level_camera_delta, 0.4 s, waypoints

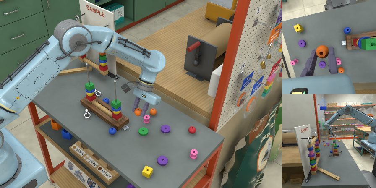R -6 812 860, -31 87 -38, -77 1 64, 30. Camera 963, 1 65 76, 100 -2 0

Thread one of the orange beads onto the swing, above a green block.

R465422546500498500470
